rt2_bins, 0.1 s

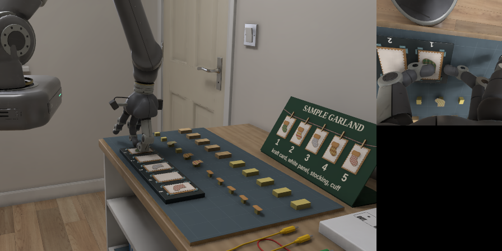R 368 225 28, -11 5 -99, -33 94 8, 17, tips 0 -21 156, 30 123 159, 0 20 161, -30 122 159. Base. Camera 334 -977 427, 15 95 -26, 99 -15 2

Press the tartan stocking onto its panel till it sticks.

0 128 128 128 128 128 128 222 128 128 129 128 128 128 128 128 128 128 128 128 128 128 128
